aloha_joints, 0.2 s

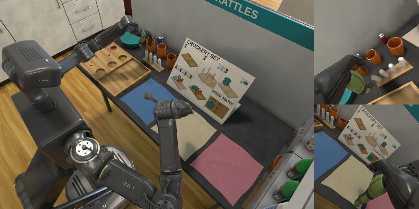R joints 82 73 -56 125 -101 86 -139, 424 -281 1001, -1 1 -100, 99 15 -1, 96, tips 15 -12 123, 21 106 124, 4 106 125, -13 107 122, -28 104 102. L joints 72 28 -42 67 41 -84 25, 672 253 936, -1 0 -100, -100 -7 1, 43, tips 15 -18 124, 24 -76 125, 6 -76 125, -10 -40 66, -21 -39 60. Torso joints 324. Base. Camera 68 -571 1753, 37 44 -82, 76 -65 0
[1.261, 0.486, -0.736, 1.171, 0.708, -1.469, 0.433, 0.45, 0.015, -0.018, 0.124, 0.024, -0.076, 0.125, 0.006, -0.076, 0.125, -0.010, -0.040, 0.066, -0.021, -0.039, 0.060, 1.435, 1.272, -0.975, 2.178, -1.760, 1.494, -2.423, 1.00, 0.015, -0.012, 0.123, 0.021, 0.106, 0.124, 0.004, 0.106, 0.125, -0.013, 0.107, 0.122, -0.028, 0.104, 0.102, 0.324, 0.000, 0.000, 0.000]

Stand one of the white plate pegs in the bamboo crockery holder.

[1.263, 0.478, -0.738, 1.152, 0.702, -1.453, 0.429, 0.45, 0.015, -0.018, 0.124, 0.024, -0.076, 0.125, 0.006, -0.076, 0.125, -0.010, -0.040, 0.066, -0.021, -0.039, 0.060, 1.429, 1.293, -0.971, 2.179, -1.746, 1.485, -2.450, 1.00, 0.015, -0.012, 0.123, 0.021, 0.106, 0.124, 0.004, 0.106, 0.125, -0.013, 0.107, 0.122, -0.028, 0.104, 0.102, 0.324, 0.000, 0.000, 0.000]
